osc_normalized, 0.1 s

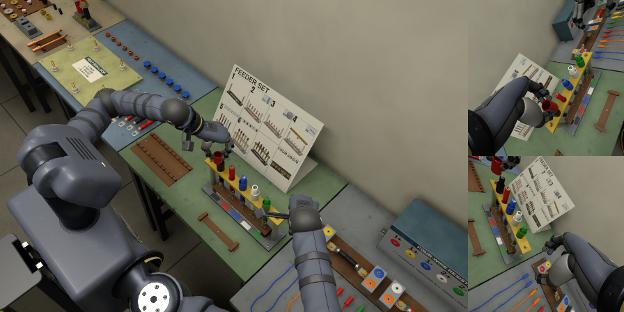R 481 -240 1052, 0 0 -100, 82 57 0, 50, tips 15 14 124, 24 79 125, 7 79 125, -10 40 66, -21 39 59. L 474 61 1073, -1 0 -100, -84 55 0, 20, tips 15 -29 124, 24 -64 125, 6 -64 125, -10 -43 56, -22 -42 51. Base. Camera 11 -491 2027, 42 43 -80, 72 -69 0

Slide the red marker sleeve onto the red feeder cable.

[0.000, 0.000, 0.000, 0.000, 0.000, 0.000, -0.04, 0.000, 0.000, 0.000, 0.000, 0.000, 0.000, 0.000, 0.000, 0.000, 0.000, 0.000, 0.000, 0.000, 0.000, 0.000, 0.068, -0.052, 0.003, 0.000, 0.004, 0.057, 0.89, 0.000, 0.000, 0.000, 0.000, 0.000, 0.000, 0.000, 0.000, 0.000, 0.000, 0.000, 0.000, 0.000, 0.000, 0.000, 0.000, 0.000, 0.000]
